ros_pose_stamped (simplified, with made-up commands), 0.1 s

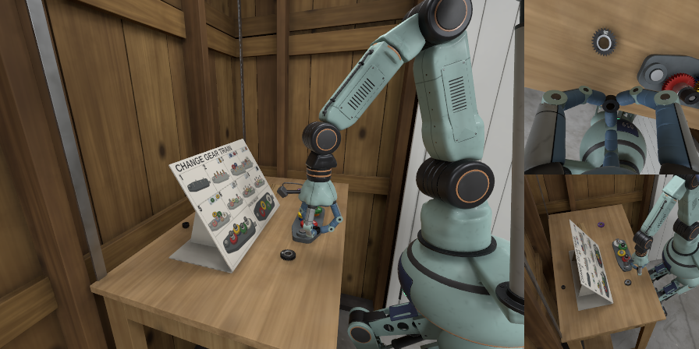R 281 130 67, 0 2 -100, -23 -97 -1, 18, tips 0 -18 132, 14 8 132, -15 8 132. Base. Camera 215 718 404, 33 -90 -29, -94 -34 -2
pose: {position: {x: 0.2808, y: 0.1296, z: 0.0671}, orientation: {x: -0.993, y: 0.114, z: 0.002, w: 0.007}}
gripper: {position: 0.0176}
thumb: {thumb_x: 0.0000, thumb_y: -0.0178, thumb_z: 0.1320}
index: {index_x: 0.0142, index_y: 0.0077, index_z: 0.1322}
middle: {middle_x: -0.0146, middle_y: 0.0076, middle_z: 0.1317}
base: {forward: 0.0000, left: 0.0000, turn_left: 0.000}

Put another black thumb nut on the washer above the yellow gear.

pose: {position: {x: 0.2932, y: 0.0893, z: 0.0733}, orientation: {x: -0.992, y: 0.123, z: 0.000, w: 0.003}}
gripper: {position: 0.0027}
thumb: {thumb_x: 0.0000, thumb_y: -0.0133, thumb_z: 0.1297}
index: {index_x: 0.0084, index_y: 0.0038, index_z: 0.1289}
middle: {middle_x: -0.0086, middle_y: 0.0038, middle_z: 0.1278}
